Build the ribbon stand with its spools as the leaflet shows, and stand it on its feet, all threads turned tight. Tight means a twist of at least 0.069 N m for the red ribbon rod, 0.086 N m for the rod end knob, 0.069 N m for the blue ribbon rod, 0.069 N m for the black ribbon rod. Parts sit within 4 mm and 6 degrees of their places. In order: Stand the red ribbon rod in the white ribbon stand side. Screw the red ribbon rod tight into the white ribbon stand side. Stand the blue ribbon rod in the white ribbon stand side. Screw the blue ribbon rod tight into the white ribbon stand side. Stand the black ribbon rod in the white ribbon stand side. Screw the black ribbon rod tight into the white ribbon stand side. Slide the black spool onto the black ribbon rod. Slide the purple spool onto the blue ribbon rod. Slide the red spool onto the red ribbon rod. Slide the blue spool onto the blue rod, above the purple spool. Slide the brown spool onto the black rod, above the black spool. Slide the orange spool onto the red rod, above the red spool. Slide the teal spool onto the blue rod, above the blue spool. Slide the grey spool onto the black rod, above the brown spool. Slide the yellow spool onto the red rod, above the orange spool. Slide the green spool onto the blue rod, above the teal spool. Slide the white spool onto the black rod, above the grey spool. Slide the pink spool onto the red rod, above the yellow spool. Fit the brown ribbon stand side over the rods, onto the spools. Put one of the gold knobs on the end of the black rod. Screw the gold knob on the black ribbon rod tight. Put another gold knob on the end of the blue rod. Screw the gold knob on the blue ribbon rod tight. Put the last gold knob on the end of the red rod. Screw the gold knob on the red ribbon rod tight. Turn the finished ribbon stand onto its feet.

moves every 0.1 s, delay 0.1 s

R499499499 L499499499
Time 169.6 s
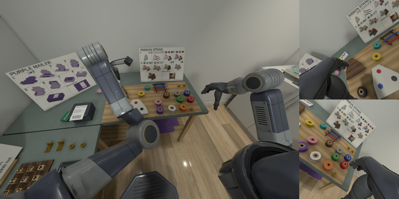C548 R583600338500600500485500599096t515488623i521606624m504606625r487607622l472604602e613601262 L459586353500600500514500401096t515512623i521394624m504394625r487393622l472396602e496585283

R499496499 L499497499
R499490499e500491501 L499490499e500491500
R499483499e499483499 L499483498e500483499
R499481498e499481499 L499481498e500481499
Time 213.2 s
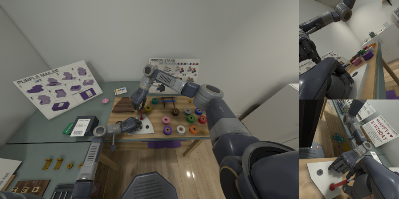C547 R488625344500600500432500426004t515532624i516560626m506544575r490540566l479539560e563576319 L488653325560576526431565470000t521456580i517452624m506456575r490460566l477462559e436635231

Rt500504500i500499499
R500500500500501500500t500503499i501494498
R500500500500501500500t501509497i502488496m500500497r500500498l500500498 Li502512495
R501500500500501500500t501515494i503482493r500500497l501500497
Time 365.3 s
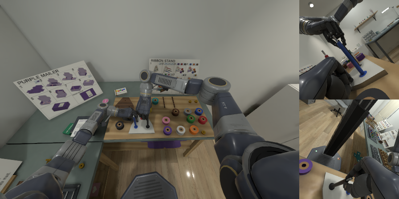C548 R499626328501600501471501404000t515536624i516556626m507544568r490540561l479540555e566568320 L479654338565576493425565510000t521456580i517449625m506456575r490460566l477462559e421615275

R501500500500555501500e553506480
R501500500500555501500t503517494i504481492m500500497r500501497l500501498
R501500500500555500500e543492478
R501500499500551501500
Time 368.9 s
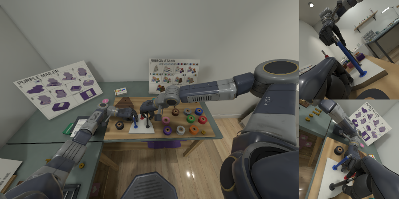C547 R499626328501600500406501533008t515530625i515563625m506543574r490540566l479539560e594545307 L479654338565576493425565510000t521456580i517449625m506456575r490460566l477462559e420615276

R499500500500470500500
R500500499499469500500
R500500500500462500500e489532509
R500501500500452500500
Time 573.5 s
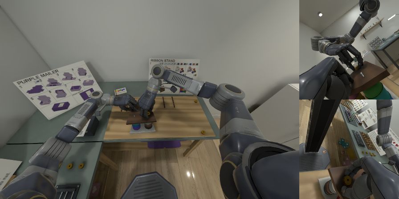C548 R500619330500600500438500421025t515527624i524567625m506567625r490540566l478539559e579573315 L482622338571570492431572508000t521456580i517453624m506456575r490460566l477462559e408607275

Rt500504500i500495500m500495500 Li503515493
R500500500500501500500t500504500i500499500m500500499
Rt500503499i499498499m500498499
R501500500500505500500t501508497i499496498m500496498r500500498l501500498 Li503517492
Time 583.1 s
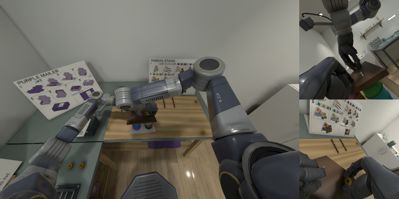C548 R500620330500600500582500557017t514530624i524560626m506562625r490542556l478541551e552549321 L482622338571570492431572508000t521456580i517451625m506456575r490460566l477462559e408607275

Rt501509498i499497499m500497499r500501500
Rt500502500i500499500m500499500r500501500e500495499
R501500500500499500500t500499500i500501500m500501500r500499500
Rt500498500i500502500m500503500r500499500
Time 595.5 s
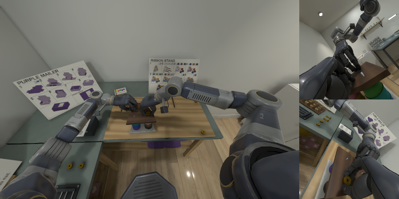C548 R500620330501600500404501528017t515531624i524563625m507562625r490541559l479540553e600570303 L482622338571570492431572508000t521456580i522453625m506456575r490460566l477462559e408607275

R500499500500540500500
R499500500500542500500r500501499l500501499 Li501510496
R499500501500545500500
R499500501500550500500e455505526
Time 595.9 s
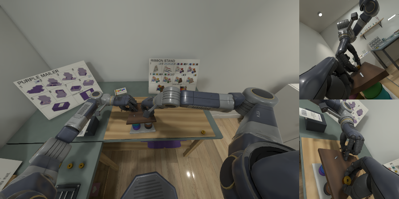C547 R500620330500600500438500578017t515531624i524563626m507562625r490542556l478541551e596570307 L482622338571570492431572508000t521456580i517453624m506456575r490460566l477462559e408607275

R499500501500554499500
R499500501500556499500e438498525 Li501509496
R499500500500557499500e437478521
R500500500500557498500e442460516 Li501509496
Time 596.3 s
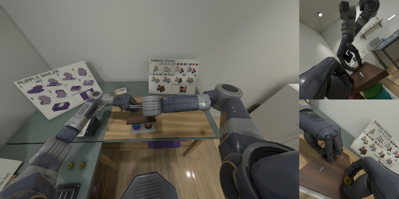C547 R500620330499600500501500600017t514531624i524563626m507562625r490542556l478542551e574572318 L482622338571570492431572509000t521456580i517453624m506456575r490460566l477462559e408607275

R500500501499557498500e447454508 L502511500e501503500
R500499501500545499500t505513496r499501499e462465502 Le501501500
R500499501500522499500 Li502511495
hold
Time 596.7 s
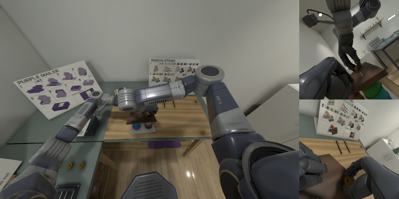C547 R500619330500600500575500566017t513531624i524563625m507562625r490542556l478542551e554555322 L482622338571570492431572509000t521456580i517450625m506456575r490460566l477462559e408606276

R501499500499501500500 L503510500
Li502512495
Li502512495
Rt502507498i499496499m500498499e499496500 Li502513495
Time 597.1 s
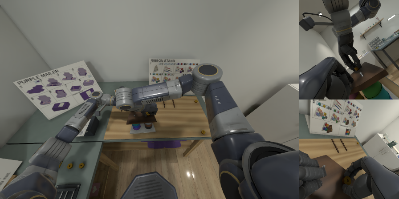C547 R500620330500600501582500558017t515531624i524563626m507562625r489543556l478542551e553555322 L482622338571570492431572509000t521456580i517451625m506456575r490460566l477462559e408607275

Rt499500500i500499500m500499500e497491499
R500500501t500498500i500502500m500502500 Li503514494
R501500501499499499500t500497500i500503500m500503500e499491499 L502511500
R500500501499486500500t501497500i500504500m500504500e503477497
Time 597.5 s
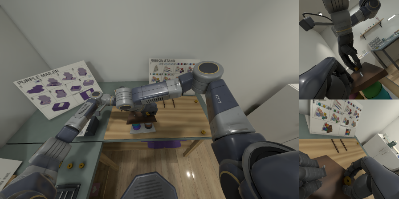C547 R500620330500600501582500558018t514530624i524563626m507563625r489543556l478542551e552553322 L482622338571570492431572509000t521456580i517451625m506456575r490460566l477462559e408607275

R500500501500465500500t501495500i500506500m500506500r500499502l500499501e515469494 Li503514494
R502500500500450499500r501496503l500500503
R502500499499445499500r500499505l500499503 Li504516493
R501500500499444500500r500499504l501498506 Li503514494
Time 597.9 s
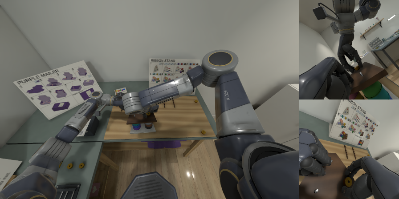C547 R500620331500600501547499588030t514524624i524569626m507569625r490541557l478541552e559543319 L482622338571570492431572509000t521456580i517450625m506456575r490460566l477462559e408607275

R501499500499444501500r500502505e559492482 Li503514494
R501499500500448501500r500499505l500500503 Li503514494
R501500500500455501500r500499504l500500502e543495479 Li503515494
R500500500500460500500e537504482
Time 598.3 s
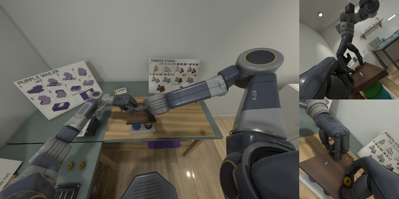C547 R500620330501600500467500594032t515523624i524570626m507570625r490541563l478539558e582540312 L482623338571570492431572509000t521456580i517451625m506456575r490460566l477462559e408607275

R500499501500465500500e530513486
R500500502500469501500l501500501 Li503513494
R501500502500471501500e515509492
R500499502500471501500 L501511500i502512495
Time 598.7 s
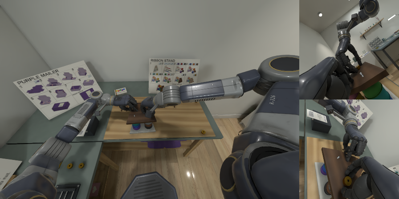C547 R500620330501600500422501563032t515523624i524570626m507570625r490540566l478539559e594541306 L482622338571570492431572509000t521456580i517453624m506456575r490460566l477462559e408606275

R499500501500470500500e512534499 L501511500
R499500501500468500500e511556501
R500500500500466500500e502566502 Li500512495
R501500500500463500500i499500500e488563505 Li499511495
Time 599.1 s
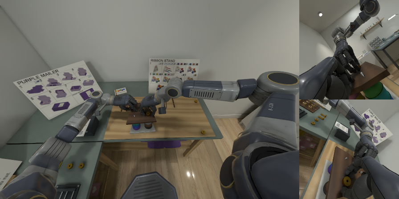C547 R500620330501600500404500528032t515523624i524570626m507570625r490540566l479539560e599556305 L482622338571570492431572508000t521456580i520453624m506456575r490460566l477462559e408606275

R500501499500455499500e474548512
R500501500500447499500
R499501501500443499500e455501525
R499500500500450500500
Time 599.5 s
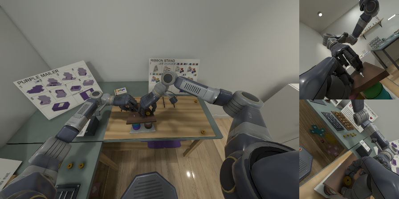C547 R500620330500600500410500457032t515523624i523570626m507570625r490540566l479539560e590576310 L482622338571570492431572508000t521456580i518453624m506456575r490460566l477462559e408606275

R499499500500472500500 L501511499
R500499500500491499500 Li501510496
hold
hold
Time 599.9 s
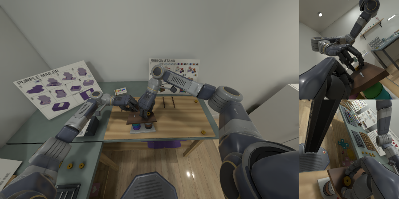C548 R500619330500600500439499421032t515523624i523570626m507570625r490540566l479539560e579575315 L482622338571570492431572509000t521456580i517453624m506456575r490460566l477462559e408607275

R500501501501501500500t500505500i500494500m500496500
hold
Rt500505500i500494500m500496500
R500500500500501500500t500504500i500494500m500496500
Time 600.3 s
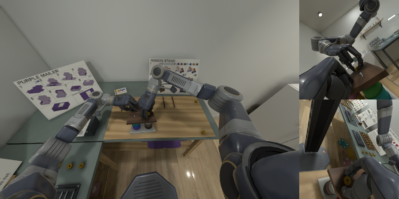C548 R500620330500600500439500421025t515527624i523566626m507567625r490540566l479539560e579575315 L482622338571570492431572509000t521456580i517452624m506456575r490460566l477462559e408607275

Rt500504500i500494500m500496500
R501500500500501500500t500499500i500499499m500496500 Li501510496
R501500500500501500500m500495500
R500500500500505500500t501504499i500495499m500499500
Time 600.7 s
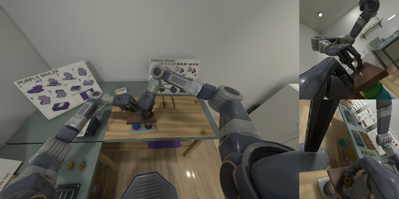C547 R500620330500600500438500422020t515528625i524563626m507563625r490540566l479539560e579575315 L482622338571570492431572509000t521456580i517452624m506456575r490460566l477462559e408607275

R501501501500523500500t501510498i499492499m500498499r500501499l500500499e520501491
R501501501500543500500t501512498m499497498r500500497l500500497 L502510500
R501500500500552500500i499493498m499496498l501500497e540501478
R501500500500553500500t502512497i499491497m500495498r500500497
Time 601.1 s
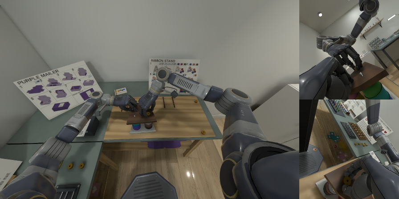C547 R500620330501600500415501447018t514530624i524562626m506563625r490540565l479539558e587576311 L482623338571570492431572509000t521456580i517452625m506456575r490460566l477462559e408607275

R501500500501548501500t503513496i498491497m500495498r500500497l501501498e527488483 Li502511495
R500500500501543501500i498491497l500500498
R500500500500541501500r500500497l500500498e510488494
R500500500500540501500r500500497l500500498e502495499 Li502512494
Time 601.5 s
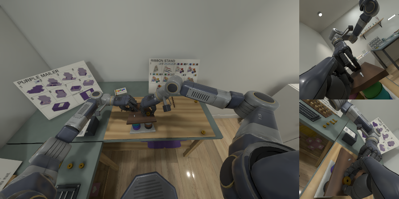C547 R500620330501600501402501518016t514530624i524561626m506562625r490540561l479540555e599572304 L482622338571570492431572509000t521456580i517451625m506456575r490460566l477462559e408607275

R500500500500539500500 Li502511495
R500500500500540500500i498491497r500501498l500501498 Li502513494
R500500500500544500500 Li502512495
R499500501500547500500 L501510499
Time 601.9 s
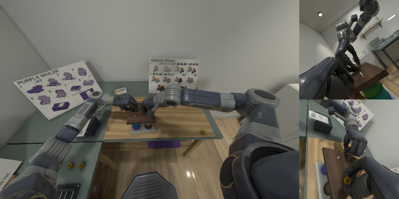C547 R500620330500600500429500570016t514530624i525561626m506562625r490540558l479540553e598570305 L482622338571570492431572508000t521456580i518451625m506456575r490460566l477462559e408606275

R499500501500551500500r500501499l500501499e452506526 Li498510496
R500500500500555500500 Li503513495
R500501500500556499500e438495523 Li503514494
R500501500500557499500t504513496i498491497r499501499e440468521 L502511499i503516493
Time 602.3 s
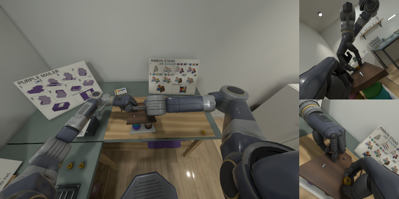C547 R500620330499600500498500600016t514530624i524561626m506562625r490541557l478541552e579575315 L482623338571570492431572508000t521456580i518450625m506456575r490460566l477462559e408607275

R500500500500557498500e444455515 Li498514494
R500500500499556499500e450457506 Li503514494e502502500
R500499501500538499500e468470501
R500499501500515499500 Li502515494
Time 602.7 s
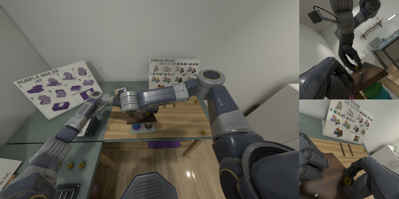C547 R501620330500600501573500568016t514530624i524560625m506561625r490542556l478542551e556559322 L482622338571570492431572508000t521456580i518450625m506456575r490460566l477462559e408607275

R500499500499503500500
hold
Li503515494
Rt504510498i498493498m500498499r500501499
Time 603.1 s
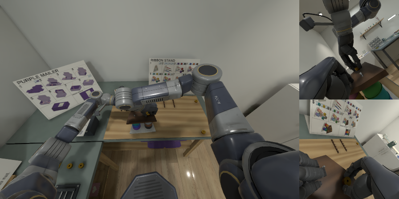C547 R500619330500600501582499558016t513530624i524560625m506562625r490542556l478542551e552555322 L482622338571570492431572509000t521456580i517452625m506456575r490460566l477462559e408606275

Rt501503500i499498500m500499500r500501500e500496500
Rt500499500i500501500m500501500r500499500e500493500
R501500500500499500500t500498500i500502500m500502500r500499500e498490499
R500501500500495500500t500497499i500503499m500503499e499485498
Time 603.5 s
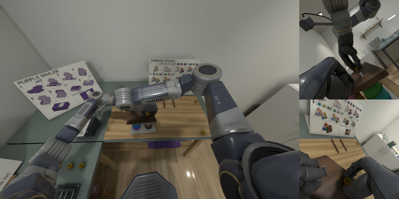C547 R500620330500600501582499558018t513529624i524561626m506562625r490543556l478542551e552555322 L482622338571570492431572509000t521456580i517452625m506456575r490460566l477462559e408606275

R500500501500476500500t500496500i500504500m500504500e509474496
R501500501499456500500t501495500i500508500m500506500r500500503l500499501e525472494 L502511500
R502500499499447500500t501497500i500506500r500499503l501497503 Li503514494
R502500499499444500500t502499500r500499507l501498505
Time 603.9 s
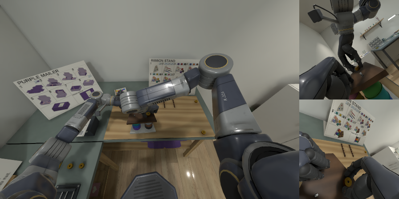C548 R500620330500600501564499577025t513525624i524565626m506566625r490542556l478542551e557545320 L482622338571570492431572509000t521456580i517452625m506456575r490460566l477462559e408607275

R501500500500444500500t501500500l500499503
R500500500500445501500l500500502e557492479
R500499500500451501500r500500502l500500502
R501499500500458501500r500500502
